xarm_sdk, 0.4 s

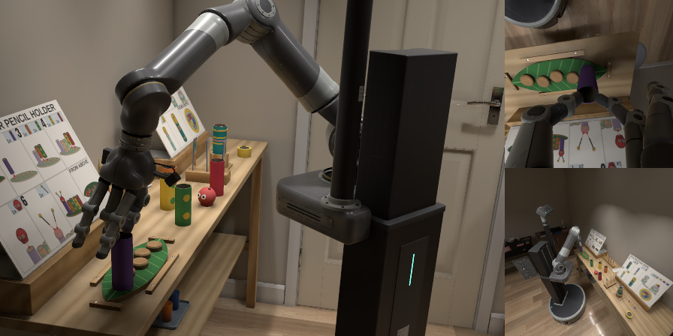R 132 598 146, 14 11 -98, -49 87 3, 21, tips 0 -22 174, 30 107 171, 0 22 176, -30 97 176. Base. Camera -849 1088 612, 73 -62 -29, -63 -77 4
arm.set_servo_cartesian([131.6, 597.7, 145.6, 178.2, 10.3, -151.0])
arm.set_gripper_position(117)
arm.move_thumb(0.0, -22.5, 173.7)
arm.move_index(30.3, 106.5, 171.0)
arm.move_middle(0.0, 21.8, 176.5)
arm.move_ring(-30.3, 96.8, 175.5)
base.move(0.0, 0.0, 0.0)

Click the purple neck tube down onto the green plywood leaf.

arm.set_servo_cartesian([148.2, 582.4, 177.9, 178.2, 9.6, -152.0])
arm.set_gripper_position(306)
arm.move_thumb(0.0, -40.0, 176.2)
arm.move_index(30.3, 123.3, 158.7)
arm.move_middle(0.0, 38.0, 178.4)
arm.move_ring(-30.3, 119.2, 161.5)
base.move(0.1, 0.0, 0.0)
